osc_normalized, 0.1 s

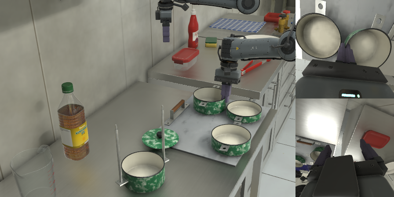R 523 -233 245, 0 0 -100, 0 -100 0, 94. L 286 48 64, 8 19 -98, 92 -40 0, 4. Base. Camera 509 1449 797, 6 -89 -46, -100 -5 -4

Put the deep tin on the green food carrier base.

[0.000, 0.000, 0.000, 0.000, 0.000, 0.000, -1.00, 0.003, 0.001, 0.013, 0.000, 0.000, 0.000, 1.00, 0.000, 0.000, 0.000]
